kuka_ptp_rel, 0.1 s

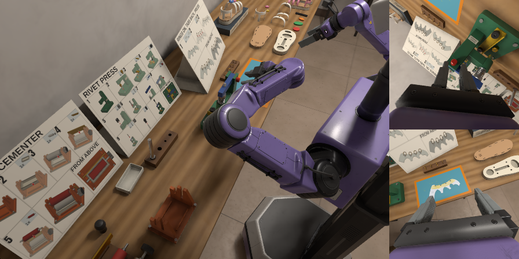R joints 133 108 85 134 58 103 -10, 411 -398 996, 67 6 -74, 9 -100 0, 94. L joints 125 30 84 128 40 95 -77, 451 -1 989, 77 -16 -61, -23 83 -50, 28. Torso joints 585. Base. Camera 51 756 1649, 43 -50 -75, -75 -66 0

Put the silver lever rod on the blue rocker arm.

L: PTP_REL {A1 1.65, A2 -0.77, A3 -0.86, A4 -1.61, A5 0.96, A6 4.01, A7 1.82}
